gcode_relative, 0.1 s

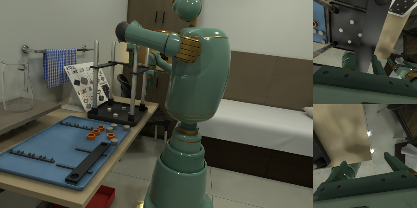R 330 -348 899, 0 0 -100, 0 -100 0, 110. L 412 -107 1073, 1 0 -100, -2 -100 0, 41. Base. Camera 24 1171 1231, 15 -94 -29, -98 -19 11

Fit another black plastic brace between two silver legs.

T2 G91 G1 X0.2 Y-0.5 Z-0.6 A-0.1 B0.1 C-0.2 S31.0
